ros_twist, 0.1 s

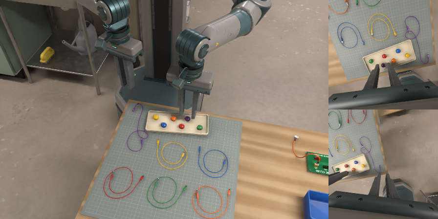R 722 84 101, 2 6 -100, -35 -93 -7, 17. L 752 290 43, 0 0 -100, -8 -100 0, 29. Camera 1413 376 768, -66 -16 -73, -24 97 0

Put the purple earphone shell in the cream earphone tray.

right_twist: {linear: {x: 0.000, y: 0.000, z: 0.000}, angular: {x: 0.00, y: 0.00, z: 0.00}}
right_gripper: {position: 0.017}
left_twist: {linear: {x: -0.036, y: -0.002, z: 0.172}, angular: {x: 0.00, y: 0.00, z: 0.00}}
left_gripper: {position: 0.029}
